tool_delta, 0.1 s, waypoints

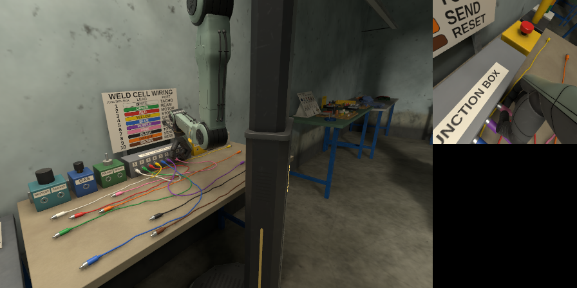R -240 428 1071, -42 87 -26, 54 47 70, 1, tips 23 42 128, 24 69 130, 8 54 76, -13 52 68. Base. Camera 458, -1 30 95, 100 3 0

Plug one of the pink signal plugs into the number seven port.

R513501500500501501499t503514493i503486492m500499501r500500500
